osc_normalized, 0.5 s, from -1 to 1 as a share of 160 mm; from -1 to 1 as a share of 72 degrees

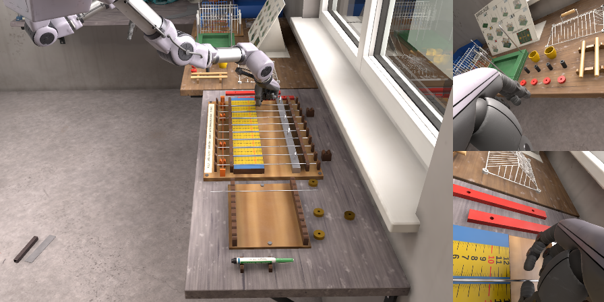R 633 -204 24, -7 8 -99, 93 37 -4, 4, tips 15 33 109, 22 61 110, 5 44 74, -11 40 65, -27 37 59. L 487 386 190, 0 0 -100, -100 0 0, 96, tips 15 12 123, 26 -105 124, 5 -106 125, -16 -106 122, -40 -102 103. Base. Camera -410 -1241 743, 54 65 -53, 76 -65 -1

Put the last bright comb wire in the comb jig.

[-0.319, -0.417, 0.299, 0.038, -0.038, 0.010, 0.91, 0.000, 0.000, 0.000, 0.000, 0.000, 0.000, 0.000, 0.000, 0.000, 0.000, 0.000, 0.000, 0.000, 0.000, 0.000, 0.000, 0.000, 0.000, 0.000, 0.000, 0.000, -1.00, 0.000, 0.000, 0.000, 0.000, 0.000, 0.000, 0.000, 0.000, 0.000, 0.000, 0.000, 0.000, 0.000, 0.000, 0.000, 0.000, 0.000, 0.000]
